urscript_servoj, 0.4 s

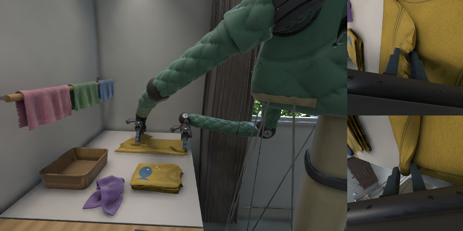R joints 3 13 -22 100 58 -101 -1, 522 -33 34, -37 61 -71, 37 -60 -71, 22. L joints 60 -1 -92 35 59 -107 73, 831 57 33, -37 60 -71, 37 -60 -71, 22. Torso joints 936. Base. Camera 36 839 494, 53 -81 -25, -83 -56 3
servoj([0.0449, 0.2208, -0.3788, 1.7462, 1.0133, -1.7568, -0.0169]) # right
rq_move(203) # right
servoj([1.0393, -0.0212, -1.6023, 0.6027, 1.0229, -1.8750, 1.2706]) # left
rq_move(204) # left
set_torso([0.936])
set_base([0.000, 0.000, 0.0000])

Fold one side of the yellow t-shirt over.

servoj([0.0606, 0.2515, -0.3974, 1.7442, 1.0481, -1.7397, -0.0048]) # right
servoj([1.0433, -0.0476, -1.6032, 0.5607, 1.0224, -1.8718, 1.2542]) # left
set_base([0.000, 0.000, -0.0002])
